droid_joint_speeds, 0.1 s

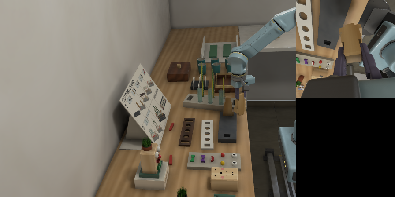R joints 48 4 37 130 -18 54 37, 379 -71 173, 0 0 -100, -86 -51 0, 25. Torso joints 496. Camera 439 1421 959, 22 -86 -46, -98 -19 -11

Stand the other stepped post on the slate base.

[-0.46, 0.21, 0.08, -0.17, -0.13, 0.06, 1.33, 0.78, 0.000]
